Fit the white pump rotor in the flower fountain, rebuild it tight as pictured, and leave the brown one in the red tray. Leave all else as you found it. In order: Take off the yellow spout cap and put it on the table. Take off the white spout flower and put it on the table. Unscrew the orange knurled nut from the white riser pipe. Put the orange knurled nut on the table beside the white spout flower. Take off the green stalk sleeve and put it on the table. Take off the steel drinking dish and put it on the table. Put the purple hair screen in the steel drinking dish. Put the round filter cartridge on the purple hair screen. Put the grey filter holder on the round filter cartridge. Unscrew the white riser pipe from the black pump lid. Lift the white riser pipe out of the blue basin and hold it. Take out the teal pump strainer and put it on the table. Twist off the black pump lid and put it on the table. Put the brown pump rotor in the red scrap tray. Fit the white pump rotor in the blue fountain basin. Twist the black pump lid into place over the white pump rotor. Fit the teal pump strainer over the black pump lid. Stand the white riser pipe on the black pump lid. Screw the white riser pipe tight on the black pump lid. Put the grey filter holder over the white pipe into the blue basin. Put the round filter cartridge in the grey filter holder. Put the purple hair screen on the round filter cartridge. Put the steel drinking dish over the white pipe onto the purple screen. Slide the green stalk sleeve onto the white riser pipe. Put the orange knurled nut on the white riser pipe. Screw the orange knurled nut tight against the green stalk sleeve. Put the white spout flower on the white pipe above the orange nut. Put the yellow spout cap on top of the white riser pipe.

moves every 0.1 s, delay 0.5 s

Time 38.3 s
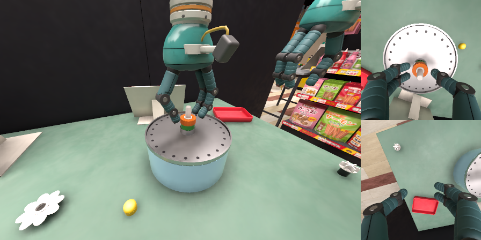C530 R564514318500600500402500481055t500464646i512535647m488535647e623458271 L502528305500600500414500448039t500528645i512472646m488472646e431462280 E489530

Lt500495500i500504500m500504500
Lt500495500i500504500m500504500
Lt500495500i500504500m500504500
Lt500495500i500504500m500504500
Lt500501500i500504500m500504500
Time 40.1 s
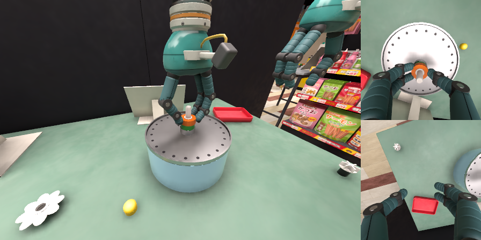C530 R564514318500600500402500481055t500464646i512535647m488535647e623458271 L501529305500600500414500448024t500521645i512479646m488479646e431463281 E489530

L501500500500442500500e501495500
L501500500499443500500
L501500501499443500500
L500500501500443500500
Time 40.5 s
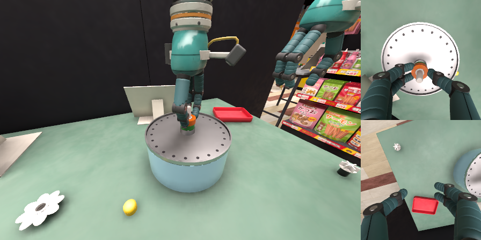C530 R564514318500600500402500481055t500464646i512535647m488535647e623458271 L502529305500600500477500403024t500521645i512479646m488479646e431463281 E489530

L500500500500443500500
L500500501500442500500
L500500501499443500500
L500500501500443499500
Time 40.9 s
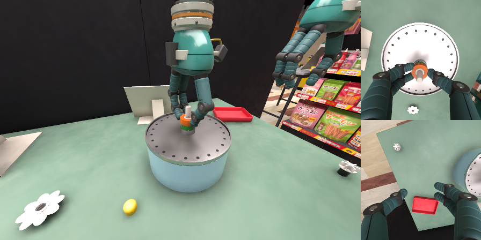C530 R564514318500600500402500481055t500464646i512535647m488535647e623458271 L502529305500600500560500420024t500521645i512479646m488479646e431462281 E489530

L499500501500443499500
L499500500500443500500
L499500500499443500500
L499500500500443500500e500495500
